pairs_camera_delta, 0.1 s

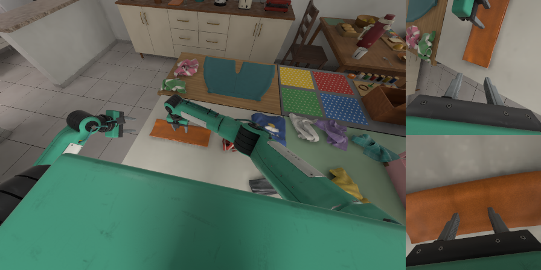R -132 -32 804, 0 53 85, 98 18 -11, 61. L -345 -50 665, 31 -3 95, -8 100 6, 46. Base. Head 12 58. Camera 1502, 0 -53 -85

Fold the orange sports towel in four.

R: position x=+0 y=+4 z=+6 rotation rx=+0.1 ry=+0.0 rz=+0.0 | L: position x=+0 y=+0 z=+0 | base forward=+0 left=+0 turn_left=+0.0
